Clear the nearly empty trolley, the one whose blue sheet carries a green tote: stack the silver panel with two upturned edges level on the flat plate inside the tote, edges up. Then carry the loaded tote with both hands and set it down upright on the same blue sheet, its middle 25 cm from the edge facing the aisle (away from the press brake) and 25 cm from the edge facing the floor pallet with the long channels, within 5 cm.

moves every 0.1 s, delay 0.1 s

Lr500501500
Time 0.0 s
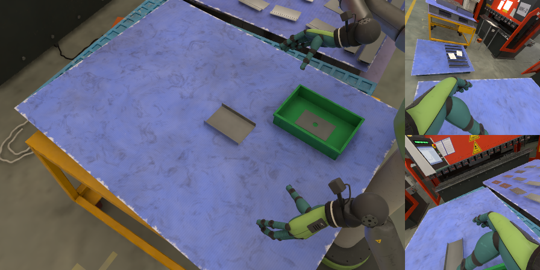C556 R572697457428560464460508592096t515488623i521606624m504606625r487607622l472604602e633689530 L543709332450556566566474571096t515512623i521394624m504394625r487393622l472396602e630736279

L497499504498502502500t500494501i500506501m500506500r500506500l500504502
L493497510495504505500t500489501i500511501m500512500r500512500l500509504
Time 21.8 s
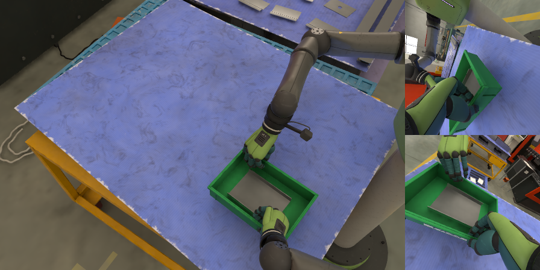C556 R544744381517598505424517437000t515542624i520554625m504558624r487561621l472562609e592699470 L537744327464588530436500423000t515462624i517449624m504449625r488448622l472450609e615698273

R494522492 L494522495e495508505
R497518496 L497519500e497506503
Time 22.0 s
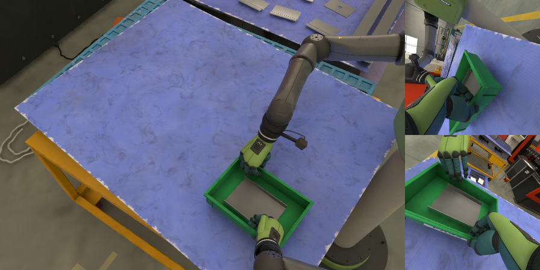C556 R543748379517598505424516437000t515542624i520554625m504558624r487561621l472562609e592700469 L536748326464588530436500423000t515462624i517449624m504449625r488448622l472450609e614699273

R499513498 L499514502m501511494r500505498
R500510500 L500510503
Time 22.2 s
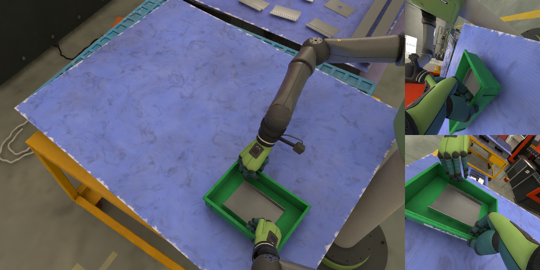C556 R542752378517598505424516437000t515542624i520554625m504558624r487561621l472562609e592702467 L535752325464588530436500423000t515462624i517449624m504449625r488448622l472450609e614700274

R500506500 L501507503
R500504500 L501505503m503512493
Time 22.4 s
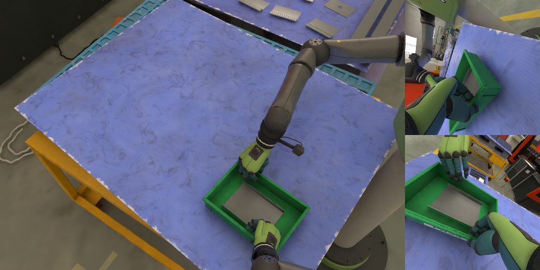C556 R542754379517598505424516437000t515542624i520554625m504558624r487561621l472562609e592704467 L535754325464588530436500423000t515462624i517449624m502449625r487448622l472450609e613701274

R500502499
L500501503
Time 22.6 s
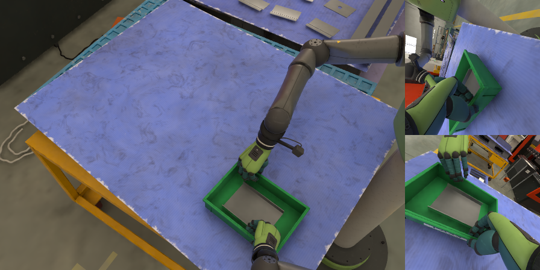C556 R542755378517598505424516437000t515542624i520554625m504558624r487561621l472561609e592704467 L535755325464588530436500423000t515462624i517449624m502449625r487448622l472450609e613701274

Rm500494497
L501499504500500500500
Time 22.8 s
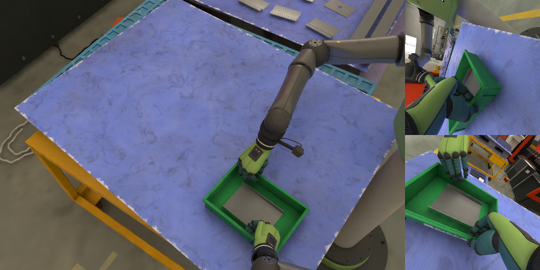C556 R542755378517599505424516437000t515542624i520554625m504558624r487561621l472561609e592704467 L535755325464588530436500423000t515462624i517449624m503449625r487448622l472450609e613702274

Lt502466483
hold
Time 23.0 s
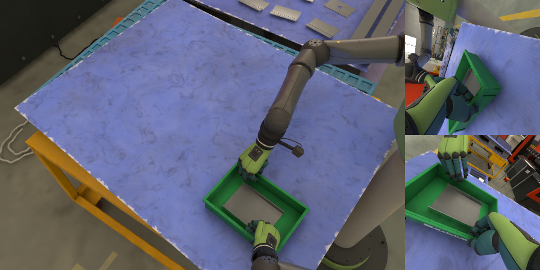C556 R542755378516599505424516437000t515542624i520554625m504558624r487561621l472561609e592704467 L535755325464588530436499423000t515462624i517449624m503449625r487448622l472450609e613702274

R500500500 L500500503
R500502500 L500502503m502513492
R500504500 L501504503
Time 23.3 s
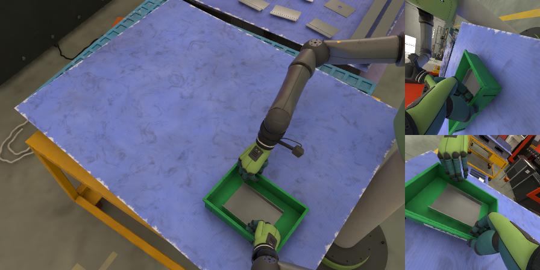C556 R542755378516599505424516437000t515542624i520554625m504558624r487561621l472561609e592704467 L535755325464588530436499423000t514462624i517449624m503449625r487448622l472450609e613702274

R500505500 L501504504m501512493
R500498500 L500498500500500500500m498508495
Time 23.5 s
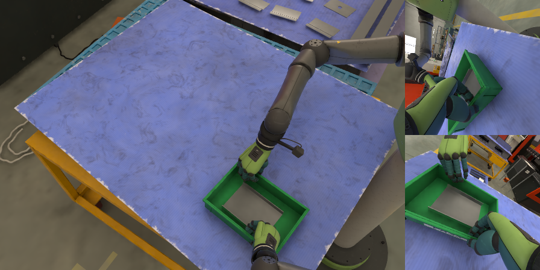C556 R542755378516599504424515437000t515542624i520554625m504558624r487561621l472561609e592704467 L535756325463588530436499423000t515462624i518450624m507449625r487449622l472450609e613702274

Rr500499500 Lt503465482m498508496
R500499501
